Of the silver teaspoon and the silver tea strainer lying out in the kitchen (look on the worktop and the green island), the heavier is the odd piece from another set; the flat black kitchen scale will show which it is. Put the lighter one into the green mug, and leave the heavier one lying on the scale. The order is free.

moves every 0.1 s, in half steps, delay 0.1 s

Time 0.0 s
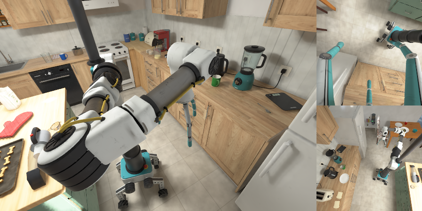C538 R523611355500600500477500597175t500404700i583548700m417548700e464557291

R498496504
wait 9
B499503497
B495511488
B490523475
B485535462
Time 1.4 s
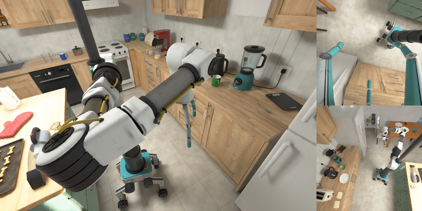C538 R520612353500600501479499598175t500404700i583548700m417548700e457558293

R492490521 B482546452
R498490524 B479554443
R504490524e488486501 B477559436
R508492519e482478502 B475562432
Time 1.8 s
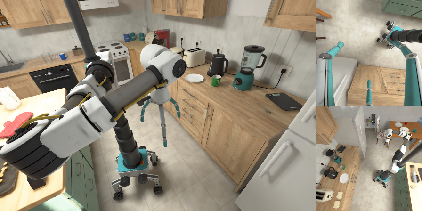C538 R496611359500600501493499600175t500404700i583548700m417548700e425559309

R509492511500500500500e480474504 B475563431
B476562432
R508496503 B477558436
B479552442
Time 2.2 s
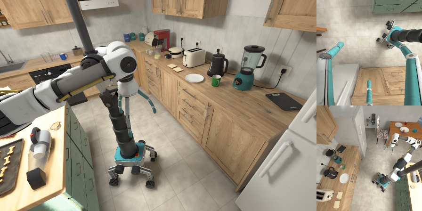C538 R466610372501600500513500599175t500404700i583548700m417548700e386556336

B482544451
Re492502501 B486535461
R501502492 B490524474
R499502492e494508501 B495512487
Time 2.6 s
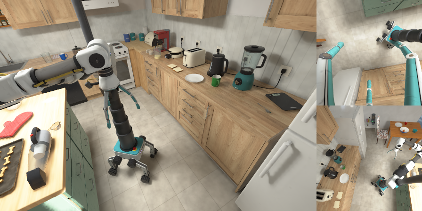C538 R448610384501600500526500597175t500404700i583548700m417548700e364556355

R497504490 B496505492
R497502492 B490507486
B479515474
R491494513498500500500 B469525461
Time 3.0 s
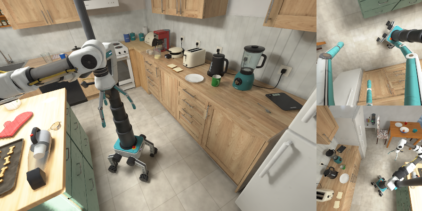C538 R441612382500600501530499596175t500404700i583548700m417548700e354557361

B461533450
B455539440
B450542434
B447543430
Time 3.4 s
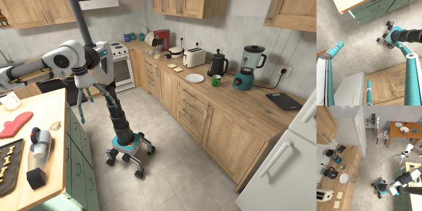C538 R411611397500600500544500590175t500404700i583548700m417548700e322558389

R508494505 B447542429
R508494501 B449541431
R510496499e491486509 B452538435
B457534442
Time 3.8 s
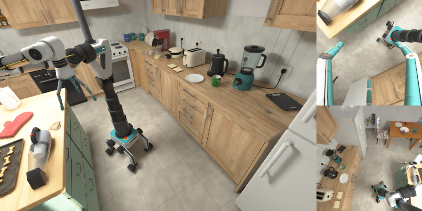C538 R376611421501600500560500580175t500404700i583548700m417548700e288558429

R508496499500500500500 B464529451
R506498497 B472522463
R506500495 B481514476
R501500494 B491506489
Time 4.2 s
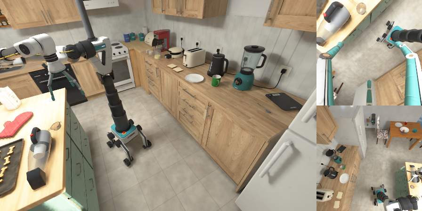C538 R357610440501600500570500571175t500404700i583548700m417548700e271556456

Re496500504
hold
R500500498
R501498506
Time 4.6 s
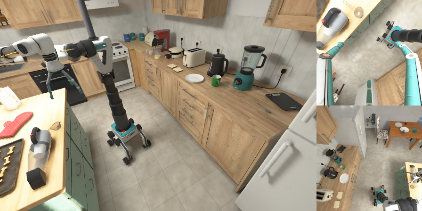C538 R355611439501600500571499570175t500404700i583548700m417548700e269557457

hold
hold
hold
hold
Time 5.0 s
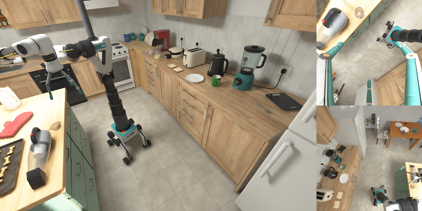C538 R355611440501600500571500570175t500404700i583548700m417548700e270557457

hold
hold
R494504503500494498500t500505500i496498500m504498500
R482512504500486498500t500510500i491495500m509495500
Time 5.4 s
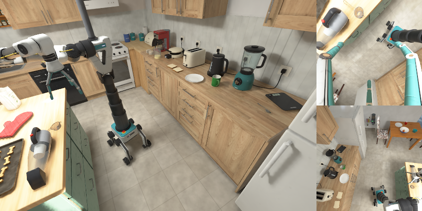C538 R355611440501600500571500570175t500404700i583548700m417548700e270557457

R462524505500474496500t500512500i490494500m510494500
R448534506499466494500t500511500i491494500m509494500
R436544506499458492500t500511500i491495500m509495500
R428550506499454490500t500511500i490495500m510495500
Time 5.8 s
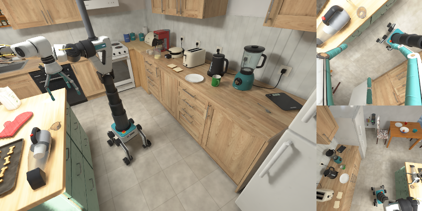C538 R349615440503600500561498579149t500419700i570540700m430540700e262550469

R424554505499450490500t500511500i490495500m510495500
R422554505499450490500t500511500i491494500m509494500
R422556505499450490500t500511500i491494500m509494500
R424556505497450490500t500511500i490494500m510494500
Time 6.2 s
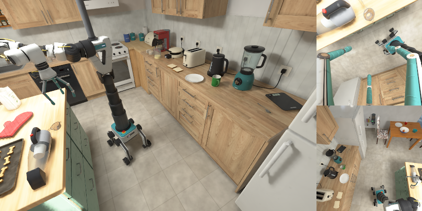C538 R338624440508600501538496592120t500434700i558533700m442533700e254547485

R424556505497450490500t500511500i490495500m510495500
R424554505497448492500t500511500i490495500m510495500e470522571
R424554503499448492500t500504500i494497500m506497500
R424554503499448492500t500518498i477486497m523486497
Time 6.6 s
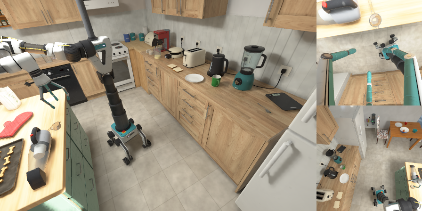C538 R326633441513599503511495599092t500449700i545526700m455526700e249549497

R424556501499450490500t500502500i498498500m502498500
R424556503499450490500
R426556502497448492500i510506501
R426554502497448492500m497502500
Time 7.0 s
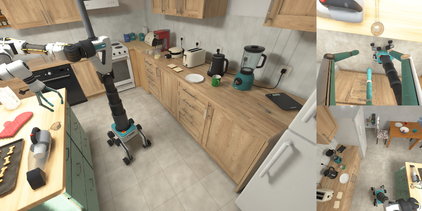C538 R314642441517598507484496599082t500452700i541523700m459523700e247552505

R426554502497448492500e488534525
R426554502499450492500
R430552502499452492500
R438546501499458492500
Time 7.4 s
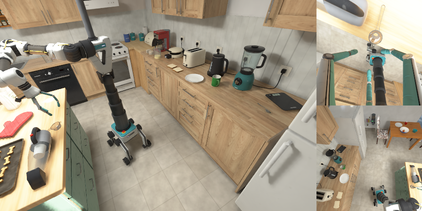C538 R302650442519598511458498591085t500451700i542524700m458524700e245557509

R452536500499466494500
R466526501500474496500
R480514502
hold
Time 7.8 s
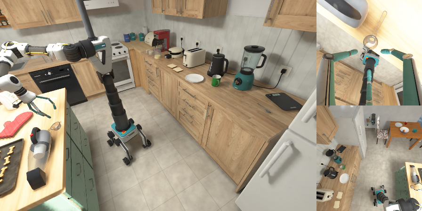C538 R294656442520597515442500581085t500451700i542524700m458524700e244559510

hold
hold
hold
hold
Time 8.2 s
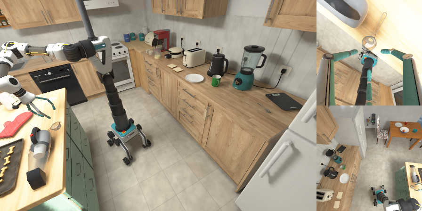C538 R293657442520597515440500580085t500451700i542524700m458524700e244559510

hold
R506496501
hold
hold
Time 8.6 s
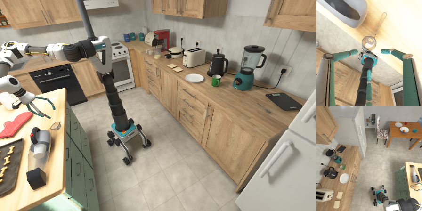C538 R293657442520597515440500580085t500451700i542524700m458524700e244559510

hold
hold
R504512496
R505528492498498500500
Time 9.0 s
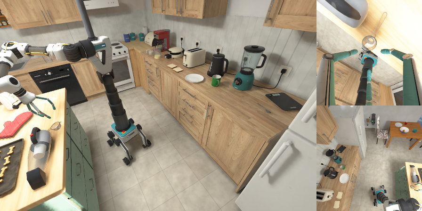C538 R294657442520597515440500580085t500451700i542524700m458524700e244559509

R507552483e503528464
R508570479e502534458
R508582477500498500500e505538447
R510586477e507536443
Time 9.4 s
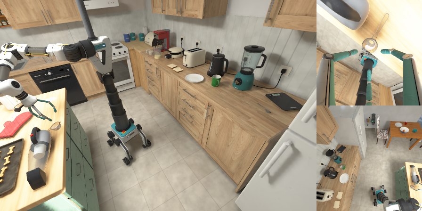C538 R294665439520597515439500580085t500451700i542524700m458524700e245563504

R511584485e508532449
R512574495e508526457
R512560503e507522467
R510544505e506516475
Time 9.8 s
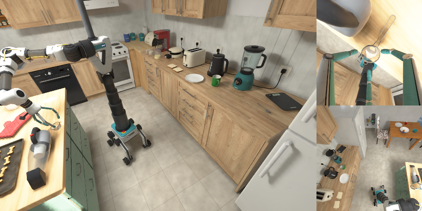C538 R296678437520597515439500579085t500451700i542524700m458524700e246567497

R506528505e503512486
hold
hold
Rt500503500i498499500m502499500
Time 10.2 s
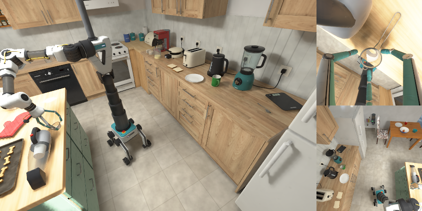C538 R296683438520597515439500579085t500451700i542524700m458524700e246568496

Rt500505500i496498500m504498500
Rt500505500i496498500m504498500
Rt500505495i496498499m504498498
Rt500505490i496498494m504498493
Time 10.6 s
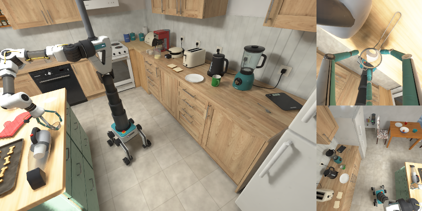C538 R296683438520597515439500579076t500457700i539522700m461522700e246568496

Rt500505487i496498493m504497490
Rt500505487i495497487m504497487
Rt500505487i496497487m504498487
Rt500505487i496498487m504498487
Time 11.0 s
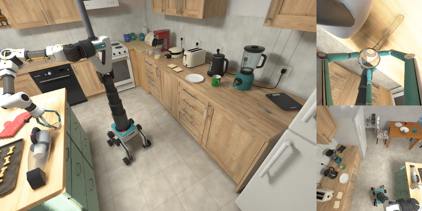C538 R296683438520597515439500579060t500464683i532518688m468518686e246568496

Rt500504487i497498487m504498487
Rt500504491i497498487m503498488
Rt500504496i497498491m503498493
Rt500504499i496498495m503498496
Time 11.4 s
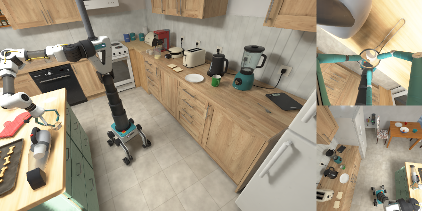C538 R296683438520597515439500579047t500471668i527515670m474515669e246568496

Rt500505500m503498499
Rt500505500i496498500m505497500
Rt500505500i496498500
Rt500505500i496498500m505498500
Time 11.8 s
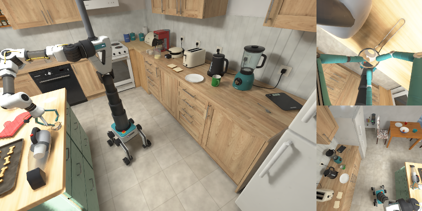C538 R296683438520597515439500579036t500477668i522513668m479512668e246568496

Rt500505500i496497500m505498500
Rt500505500i496497500m505497500
Rt500505500i496497500m504497500
Rt500505500i495498500m504497500
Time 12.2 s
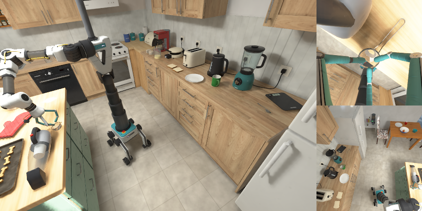C538 R296683438520597515439500579023t500483667i517510668m485509668e246568496

Rt500505500i495498500m505497500
Rt500505500i496498500m505498500
Rt500505500i496497500m505498500
Rt500505500i496497500m505497500
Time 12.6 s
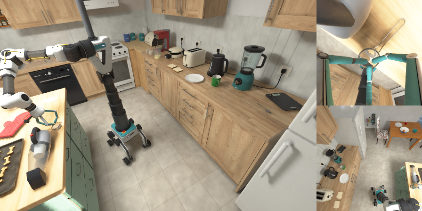C538 R296683438520597515439500579010t500490667i512507667m490506668e246568496

Rt500505500i496497500m504497500
Rt500505500i496498500m504497500
Ri496498500m504498500
Ri495498500
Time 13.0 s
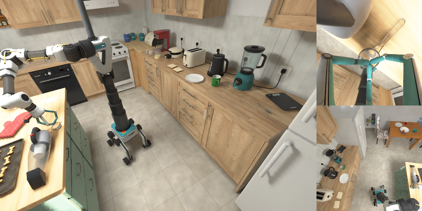C538 R296683438520597515439500579000t500496668i507504668m495504669e246568496

Ri499499499m502498498
Rt500504497i497498497m504497496
Ri497498497
hold
Rm504497498
hold
R502496502t500503499i497498499m503498499
R502492502500506500500t500493509i504502509m496502509
R502484502500510500500t500478521i518510522m479511523
R500478502500518500500t500458528i533519528m464520528
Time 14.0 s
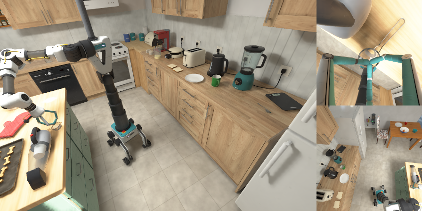C538 R297682438520597515441500580015t500487679i512507679m488507680e246568497

R500472502500522500500i526515518m470517519
R500474502500522500500t500483508i518510509m483510508
R500480502500518500500t500493503i513507505
Ri506504503
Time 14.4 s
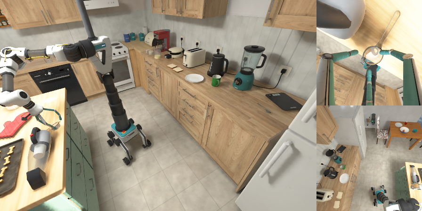C538 R296679438522597512450500586084t500453699i542524699m458525699e245566500

Rt500498501i501501501
Ri498499499
hold
hold
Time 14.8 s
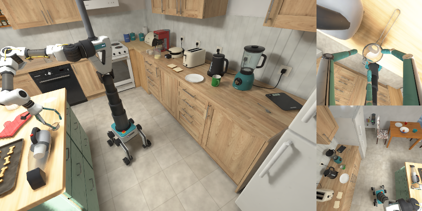C538 R296678437522597512452500588086t500450700i542525699m457525700e245566500

hold
hold
hold
hold
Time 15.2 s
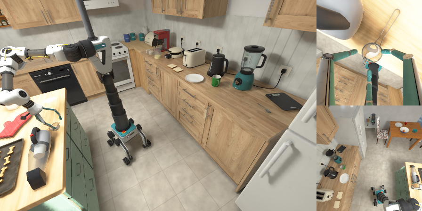C538 R296678437522597512452500588086t500450700i542525699m457525700e245566500

hold
hold
hold
hold
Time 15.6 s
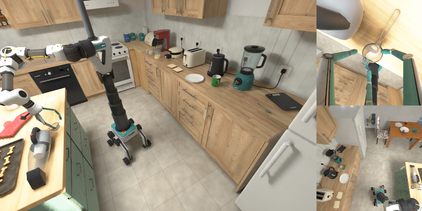C538 R296678437522597512452500588086t500450700i542525699m457525700e245566500

hold
hold
R492510497500498502500
R481524494500494502500
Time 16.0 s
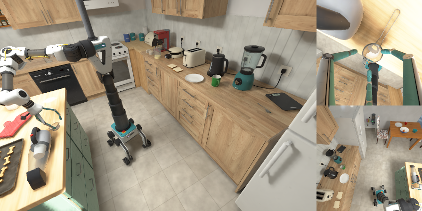C538 R296678437522597512452500587086t500450700i542525699m457525700e245566500

R484536495e502522482
R492540499
R500530502500498500500
hold
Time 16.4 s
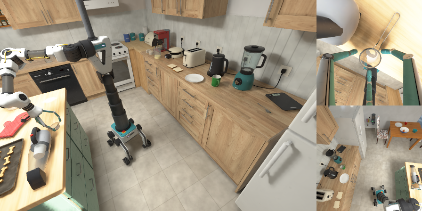C538 R294684437521597513449500586086t500450700i542525699m457525700e245568498

hold
Rt500503500i498498500m502498500
Rt500508497i493496496m507496497
Rt500512485i490494485m510494486
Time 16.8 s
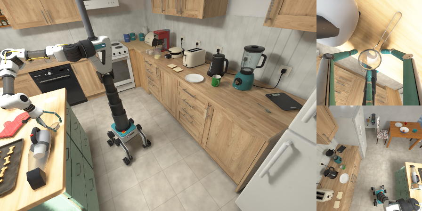C538 R294685437521597512449500586079t500454699i539523698m460523699e246568498

Rt500512478i490494478m510494480
Rt500512473i490494474m510494473
Rt500502500i499499503m502499501
Rt500502511i495497510m505497510
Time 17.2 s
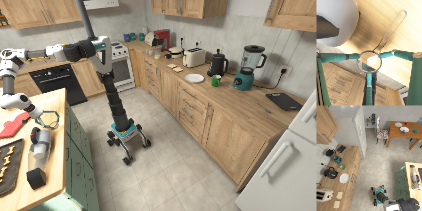C538 R294685437521597512449500586060t500464675i532518677m468519677e246568498

Rt500505511i490495509m509495510
Rt500508502i487493499m511493501
Rm511494498
hold
Rm512495497
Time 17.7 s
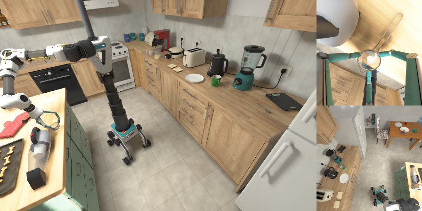C538 R294685437521597512449500586059t500464687i531518687m469518689e246568498

hold
hold
R504480504
R506460505
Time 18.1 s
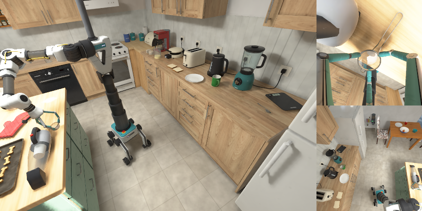C538 R294685437521597512449500586059t500465687i531518687m469518689e245568498

R511430509
R515408511500502500500e495478533
R533392505500512500500e496478528
R552392497500522500500
